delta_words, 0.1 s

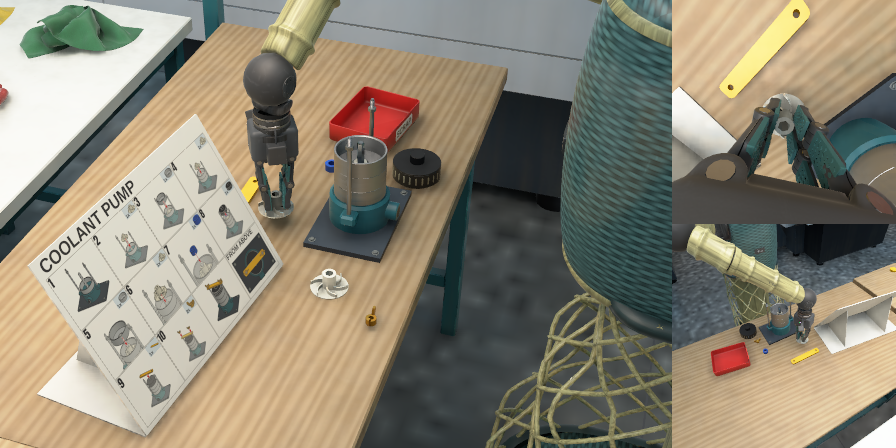R -103 1068 1476, 1 100 1, 98 -1 21, 20. Camera 1131, 0 61 79, 100 0 0

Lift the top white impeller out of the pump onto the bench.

R right 1 down 20 tipaway 0 close 20
